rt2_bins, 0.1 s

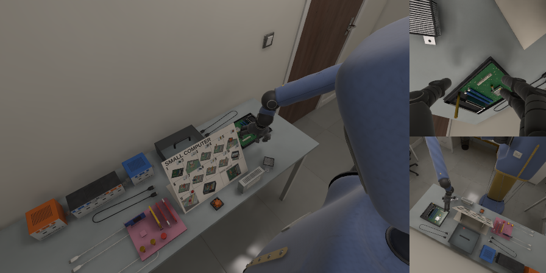R 628 -566 92, 31 -22 -93, 79 59 13, 106, tips 0 -68 177, 15 60 178, -15 60 178. Base. Camera 135 196 1065, 52 -42 -74, -65 -76 -3

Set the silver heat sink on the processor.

0 110 132 129 123 129 124 106 128 131 128 128 125 128 128 125 128 128 128 128
